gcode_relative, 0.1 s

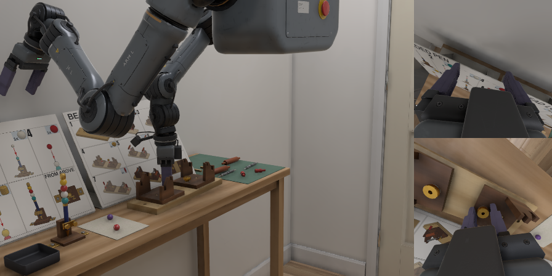R 369 -11 46, 0 -1 -100, -66 75 0, 31. L 614 291 345, 48 21 -85, 26 -96 -8, 94. Base. Camera -584 1007 464, 61 -77 -20, -79 -61 -2

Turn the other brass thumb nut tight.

T1 G91 G1 X0.3 Y-0.3 Z0.3 A0.0 B0.0 C11.9 S30.8
